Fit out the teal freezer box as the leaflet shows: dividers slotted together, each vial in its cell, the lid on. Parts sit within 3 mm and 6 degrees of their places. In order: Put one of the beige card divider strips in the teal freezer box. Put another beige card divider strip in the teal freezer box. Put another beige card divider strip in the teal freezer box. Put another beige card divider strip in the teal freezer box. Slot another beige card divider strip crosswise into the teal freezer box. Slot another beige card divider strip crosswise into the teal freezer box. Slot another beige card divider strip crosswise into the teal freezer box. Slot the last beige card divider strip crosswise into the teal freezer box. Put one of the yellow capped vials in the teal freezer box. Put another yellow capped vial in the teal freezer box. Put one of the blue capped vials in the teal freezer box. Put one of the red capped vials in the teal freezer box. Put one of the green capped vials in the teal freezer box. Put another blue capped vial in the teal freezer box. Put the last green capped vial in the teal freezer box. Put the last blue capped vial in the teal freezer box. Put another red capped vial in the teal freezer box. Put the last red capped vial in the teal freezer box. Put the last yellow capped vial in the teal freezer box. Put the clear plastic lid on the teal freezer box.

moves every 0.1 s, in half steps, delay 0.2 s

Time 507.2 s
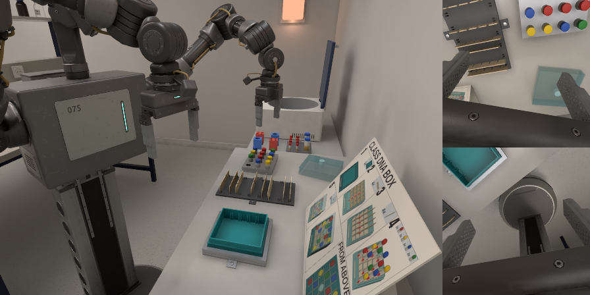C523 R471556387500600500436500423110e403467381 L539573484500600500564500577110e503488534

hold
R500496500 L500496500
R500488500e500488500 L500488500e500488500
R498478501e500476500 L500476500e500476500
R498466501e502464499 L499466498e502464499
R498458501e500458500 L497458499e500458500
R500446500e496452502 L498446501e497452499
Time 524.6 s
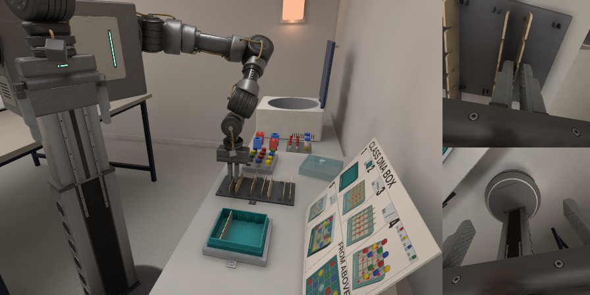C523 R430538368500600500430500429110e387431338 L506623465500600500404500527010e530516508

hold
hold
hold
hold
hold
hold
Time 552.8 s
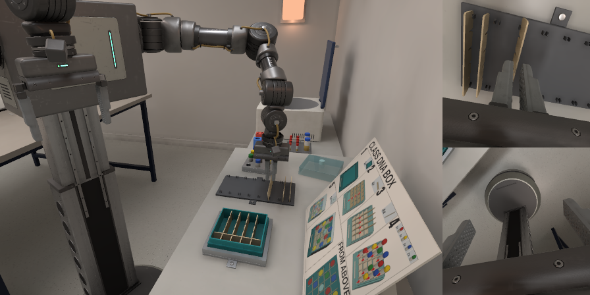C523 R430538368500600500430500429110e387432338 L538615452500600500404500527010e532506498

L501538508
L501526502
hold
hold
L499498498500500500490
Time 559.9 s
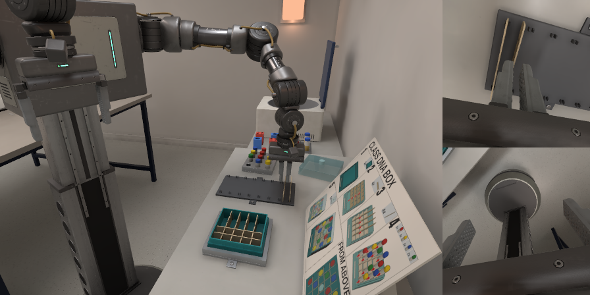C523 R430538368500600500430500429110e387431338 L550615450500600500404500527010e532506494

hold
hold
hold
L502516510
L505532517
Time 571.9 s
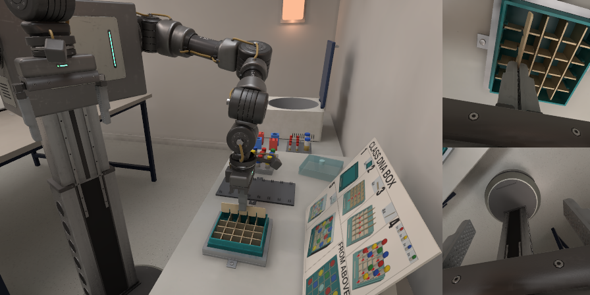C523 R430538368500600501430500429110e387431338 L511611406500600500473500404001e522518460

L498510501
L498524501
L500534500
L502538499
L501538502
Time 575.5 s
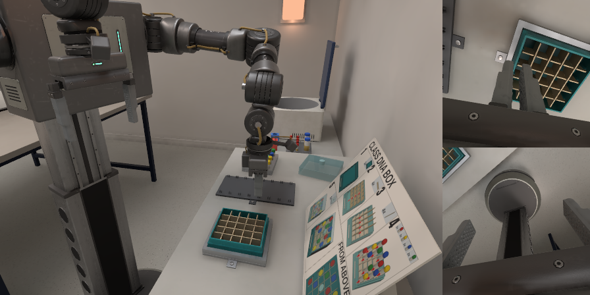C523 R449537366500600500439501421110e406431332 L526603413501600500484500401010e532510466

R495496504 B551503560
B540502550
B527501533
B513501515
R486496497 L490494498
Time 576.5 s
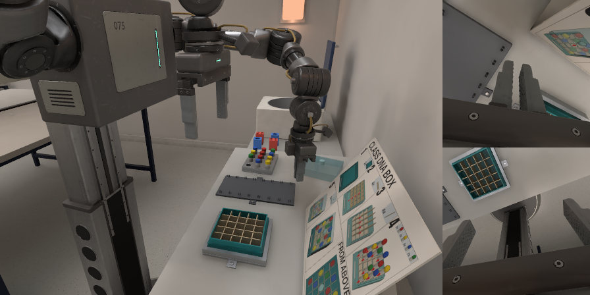C523 R492537368500600500458500409110e463432326 L556603432500600500507500400010e551510487

hold
hold
R486498478500510500500 L490502524500504500518 B500500500
R482500451500522500500e472518449 L486508554500508500500
R473500420500536500500e450532417 L480514587500514500500
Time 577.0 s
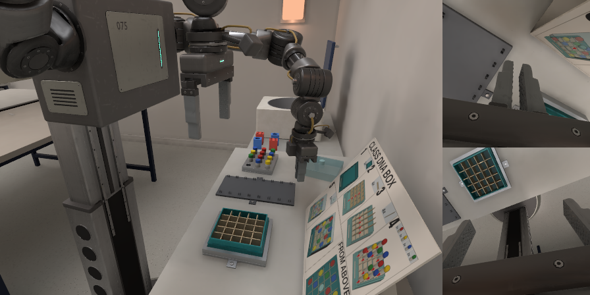C523 R493538368500600500458500409110e463432326 L556604432500600500507500400010e551510487

R464502400500548500500e430548395 L476516608500518500500
R457500388500552500500e416554394 L471518616500520500500
R453500383500554500500e408562400 L467518622500520500500
R454498385497554499500 L468518620500520500500
R456500386497554499500 L469520623500520500500
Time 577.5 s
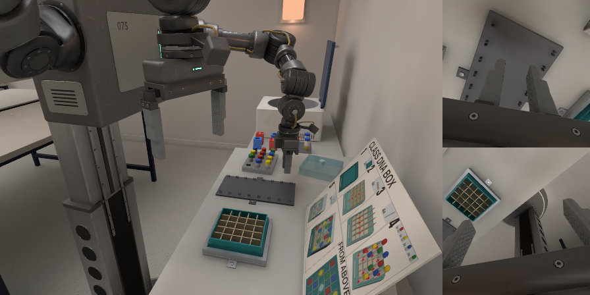C523 R485538345500600501428501431110e448441305 L550608457500600500492500400028e550511508

R460500389498552501500 L471520621500520500500
R461500397498548501500 L474516613500518500500
R469500420498538501500e436528477 L480512587500514500500
R479500446498526501500 L486508556501508502500
R492500471 L494506526
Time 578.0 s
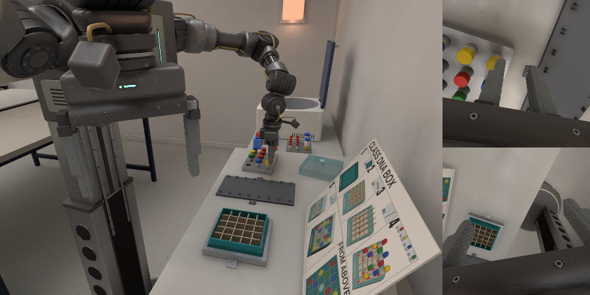C523 R474538317501600501405501470110e423454288 L543612487501600500476500403028e540512537

R500500489498504501500
hold
hold
L498498501
L498498501
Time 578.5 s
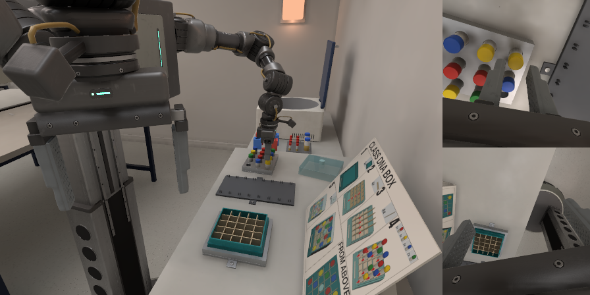C523 R473538312500600500403500478110e418456286 L542614492500600500473500404028e536512544

hold
L500498500
hold
hold
hold
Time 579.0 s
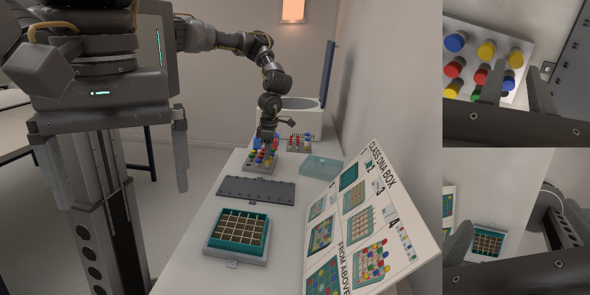C523 R473538312500600500403500477110e418456286 L541613492500600500473500404028e536512544

L500512500
L500524500
L500530500
L500526500
L500516500
hold
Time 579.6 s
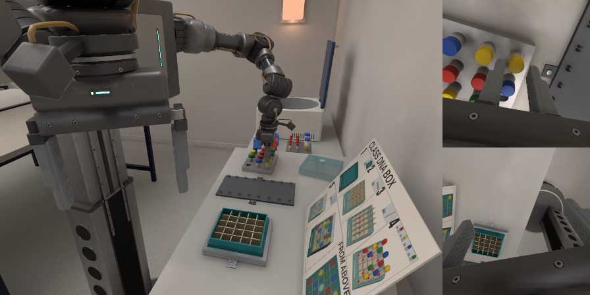C523 R473538312500600500403500477110e418456286 L541617492500600500473500404028e536514543

hold
L500498500499500498486
hold
hold
hold
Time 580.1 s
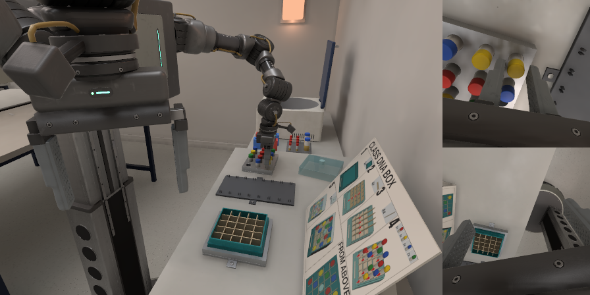C523 R473538312500600500403500477110e418456286 L542619492500600500473500404028e536515543

hold
hold
L498500501500500500494
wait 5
L502502499
hold
hold
hold
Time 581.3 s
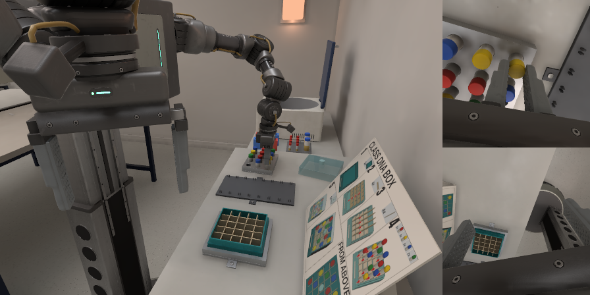C523 R473538312500600500403500477110e418456286 L541619492500600500473500404019e536515543

L502470499e504476500
L501438497
L497420482
L487426460
L480454417
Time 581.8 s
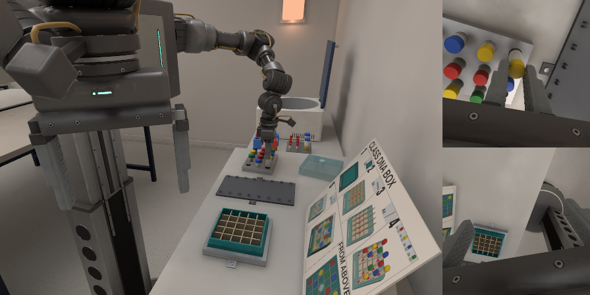C523 R473538312500600500403500477110e418456286 L542611492501600499473500404019e536511544

L474482381
L470500361e557512357
L468502357e546510346
L467500360e532504343
L465498359e521490339
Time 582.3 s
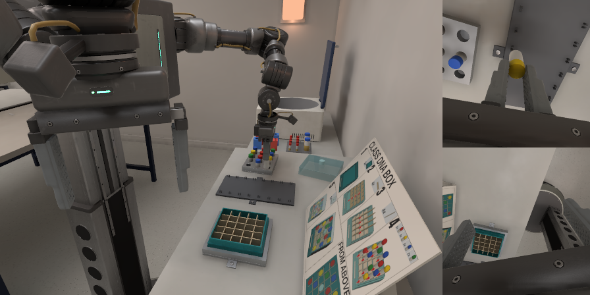C523 R473538312500600500403500477110e418456287 L536603466501600500473500404019e546508523

L466498362e506488339
L468500362
L468500362
L467500360
L468500362
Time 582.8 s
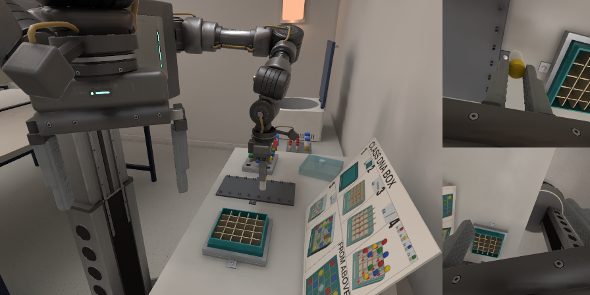C523 R472538312500600500403500477110e418457287 L527603430501600500473500404019e551507483

L465500361
L467500364
L468500368
L476498397
L485498428
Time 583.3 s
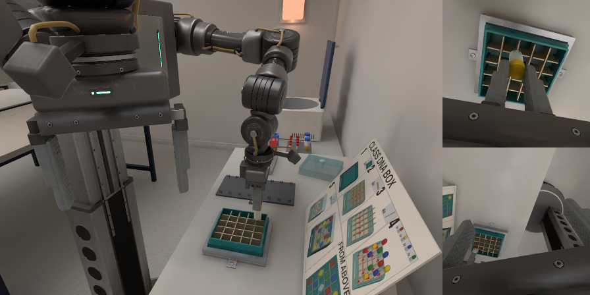C523 R473538312500600500403500477110e418457287 L519603394500600500473500404019e539510449

L494500466
hold
hold
hold
hold
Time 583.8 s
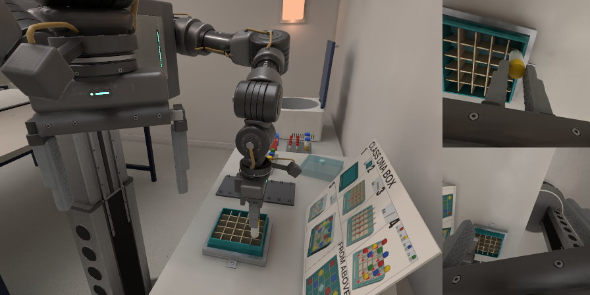C523 R473538312500600500403500477110e418457287 L516603381501600500473500404019e530511435

L502514499
L502528499e493512494
L501534502
L503532501500500500500
L501538502
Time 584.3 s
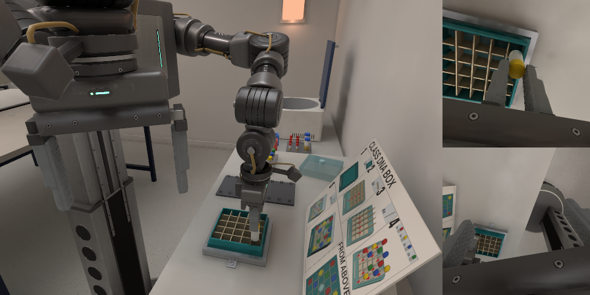C523 R473538312500600500403500477110e418457287 L516607381500600500473500404019e530512435

L501542502
L500536500
L500528500
hold
hold
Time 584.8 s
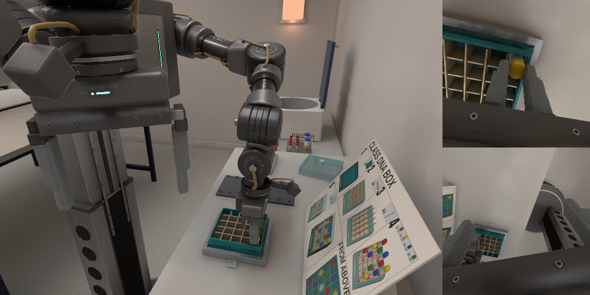C523 R473538312500600500403500477110e418456286 L517616381500600500473500404019e527518434

L500502500
hold
hold
L500502500500500500510
L500502500500500500509
hold
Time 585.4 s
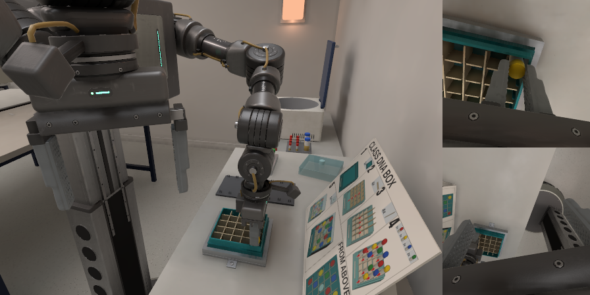C523 R472538312500600500403500477110e418456286 L517617381500600500473500404019e527519434

hold
hold
hold
hold
hold
L500478500
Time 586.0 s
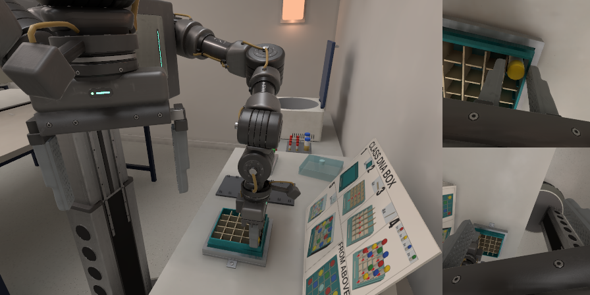C523 R473538312500600500403500477110e418456286 L517618381500600500473500404028e527520434

L500460506
L508464534
L515482567
L525494600
L531500621
